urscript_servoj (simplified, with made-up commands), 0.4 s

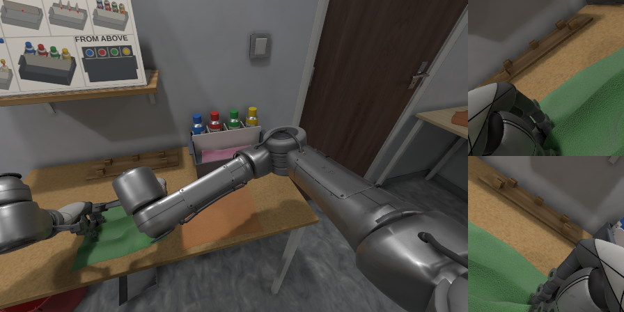R joints 78 20 -83 116 40 -96 113, 542 119 59, 0 5 -100, 100 -2 0, 0, tips 18 44 133, 26 55 136, 6 59 133, -11 51 132. L joints 79 82 -95 121 -133 46 -103, 544 303 17, 1 -3 -100, -100 2 -1, 15, tips 17 -42 134, 25 -75 135, 6 -69 136, -11 -67 132. Torso joints 605. Base. Head -15 38. Camera 139 -20 546, 76 -21 -62, -26 -97 0
right: servoj([1.3697, 0.3546, -1.4538, 2.0168, 0.7050, -1.6808, 1.9707])
right: rq_move(255)
right: set_thumb([0.018, 0.044, 0.133])
right: set_index([0.026, 0.055, 0.136])
right: set_middle([0.006, 0.059, 0.133])
right: set_ring([-0.011, 0.051, 0.132])
left: servoj([1.3777, 1.4313, -1.6650, 2.1032, -2.3154, 0.8098, -1.7961])
left: rq_move(219)
left: set_thumb([0.017, -0.042, 0.134])
left: set_index([0.025, -0.075, 0.135])
left: set_middle([0.006, -0.069, 0.136])
left: set_ring([-0.011, -0.067, 0.132])
set_torso([0.605])
set_base([0.000, 0.000, 0.0000])
set_head([-0.2622, 0.6633])

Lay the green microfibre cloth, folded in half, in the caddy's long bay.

right: servoj([1.3698, 0.3541, -1.4537, 2.0149, 0.7054, -1.6799, 1.9698])
right: set_thumb([0.022, 0.076, 0.116])
right: set_index([0.019, 0.031, 0.124])
right: set_middle([0.006, 0.054, 0.131])
left: servoj([1.3729, 1.4290, -1.6671, 2.0998, -2.3156, 0.8064, -1.7960])
left: rq_move(230)
left: set_thumb([0.018, -0.046, 0.135])
left: set_index([0.025, -0.076, 0.135])
left: set_middle([0.006, -0.070, 0.136])
left: set_ring([-0.011, -0.057, 0.131])
set_base([0.000, 0.000, 0.0001])
